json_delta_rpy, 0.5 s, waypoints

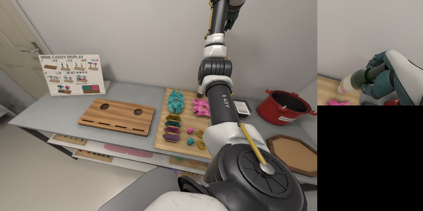R 449 -692 446, 2 -4 -100, 54 -84 4, 39, tips 15 20 124, 24 73 125, 6 74 125, -10 42 56, -22 42 51. Base. Head -35 45. Camera 84 -53 622, 54 -40 -74, -57 -82 3

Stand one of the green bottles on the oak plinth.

{"arm": {"position": {"x": 120.0, "y": 157.3, "z": -27.9}, "rotation": {"roll": -1.2, "pitch": -1.1, "yaw": 8.5}, "grip": 0.25, "thumb": {"thumb_x": 2.1, "thumb_y": 23.7, "thumb_z": -6.2}, "index": {"index_x": -1.7, "index_y": -13.4, "index_z": -3.0}, "middle": {"middle_x": -0.2, "middle_y": -12.6, "middle_z": -4.1}, "ring": {"ring_x": -0.2, "ring_y": 0.2, "ring_z": -0.3}, "little": {"little_x": 0.4, "little_y": 0.0, "little_z": 0.0}}}
